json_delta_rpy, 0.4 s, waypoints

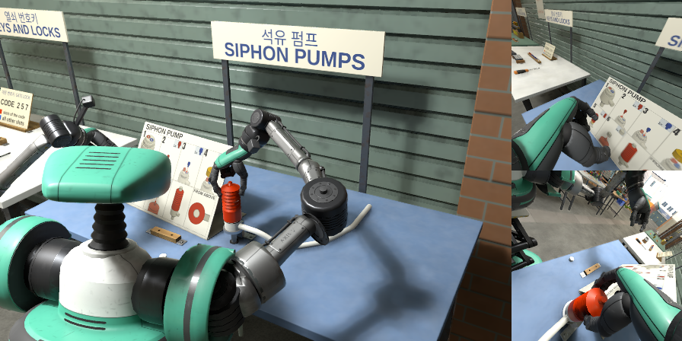R 549 -66 167, -1 -1 -100, -19 98 -1, 43, tips 15 16 125, 24 73 125, 7 74 125, -9 40 61, -20 40 54. L 521 255 262, 50 -50 -71, -70 -71 0, 34, tips 15 -13 125, 15 -81 126, 6 -43 74, -10 -40 66, -21 -39 59. Base. Camera -512 -525 786, 85 30 -44, 32 -95 -4

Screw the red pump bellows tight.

{"right": {"position": {"x": 0.5, "y": -0.8, "z": 0.7}, "rotation": {"roll": 0.2, "pitch": -0.4, "yaw": -52.1}, "grip": 0.29, "thumb": {"thumb_x": 1.0, "thumb_y": 19.2, "thumb_z": -3.4}, "index": {"index_x": -1.4, "index_y": -9.5, "index_z": -1.7}, "middle": {"middle_x": -0.2, "middle_y": -9.7, "middle_z": -2.5}, "ring": {"ring_x": -0.5, "ring_y": 0.4, "ring_z": -3.5}, "little": {"little_x": 0.0, "little_y": -0.3, "little_z": -1.4}}, "left": {"position": {"x": -0.3, "y": 0.2, "z": -0.3}, "rotation": {"roll": 0.0, "pitch": 0.0, "yaw": 0.1}, "thumb": {"thumb_x": 0.1, "thumb_y": -0.1, "thumb_z": 0.0}, "index": {"index_x": 0.0, "index_y": -0.2, "index_z": 0.0}, "middle": {"middle_x": 0.0, "middle_y": 0.0, "middle_z": 0.1}, "ring": {"ring_x": 0.0, "ring_y": -0.1, "ring_z": -0.5}, "little": {"little_x": 0.6, "little_y": 0.5, "little_z": 0.4}}, "base": {"forward": -0.1, "left": -0.1, "turn_left": 0.0}}
